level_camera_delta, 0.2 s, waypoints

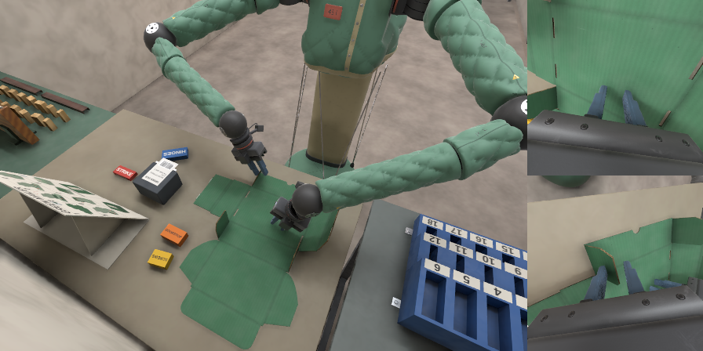R -36 711 601, 38 91 -18, 82 -42 -39, 31. L 24 760 413, -36 92 18, 83 40 -40, 29. Base. Camera 781, -3 77 63, 100 3 0

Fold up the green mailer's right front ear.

R524521488502500504499 L499509501501500501501
